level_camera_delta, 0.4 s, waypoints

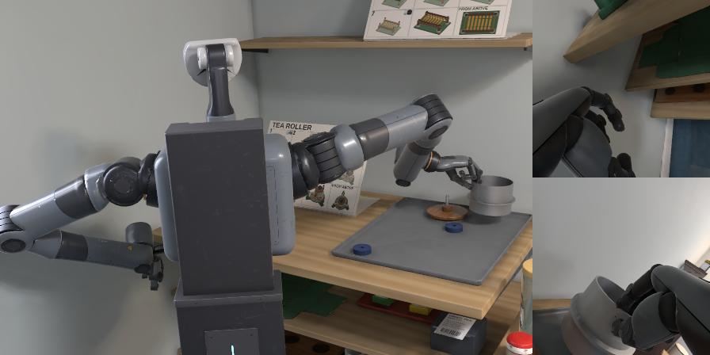R 574 600 1798, 51 86 -1, 86 -51 -1, 0, tips 17 44 122, 24 58 124, 6 58 124, -14 43 57. L -376 807 1675, 0 100 0, 10 0 -100, 16, tips 18 -24 107, 26 -69 109, 6 -44 75, -13 -40 67. Base. Camera 1530, -2 29 96, 100 7 0

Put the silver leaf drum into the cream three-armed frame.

R494490502500500499500t503520491i499487495m500490495r500500500 L500500501501500499499t499500500i500501500m500500499r500500500 B500500500
